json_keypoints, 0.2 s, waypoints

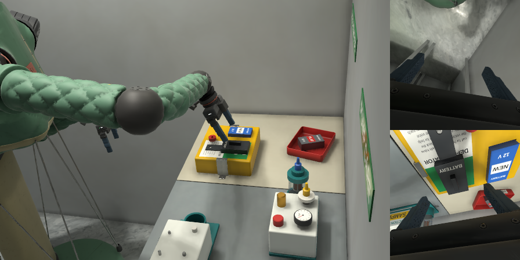R 797 -134 956, 39 -17 -91, 41 91 0, 103. L 328 155 808, 12 -8 -99, 18 98 -6, 110. Camera 613 -1439 1774, 4 85 -52, 99 -12 -12
{"right": {"points": [750.5, -113.5, 1064.5, 772.0, -190.1, 955.5, 822.2, -77.4, 956.0]}, "left": {"points": [313.3, 165.5, 927.2, 339.4, 219.2, 804.4, 315.6, 91.6, 812.4]}}

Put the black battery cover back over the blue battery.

{"right": {"points": [748.6, -114.3, 1063.2, 771.5, -191.3, 954.8, 819.9, -77.8, 954.6]}, "left": {"points": [313.3, 165.7, 927.1, 339.5, 219.3, 804.4, 315.7, 91.7, 812.5]}}
